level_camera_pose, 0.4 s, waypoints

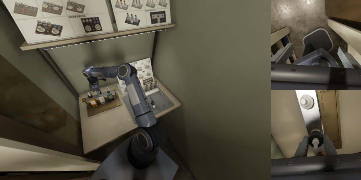R -324 615 519, 0 100 0, 29 0 -96, 34. L -411 389 -214, 0 100 0, -19 0 98, 110. Base. Head -45 48. Camera 779, 0 75 66, 100 0 0
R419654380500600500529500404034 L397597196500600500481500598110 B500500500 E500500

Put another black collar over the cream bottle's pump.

R419654380500600500476500403049
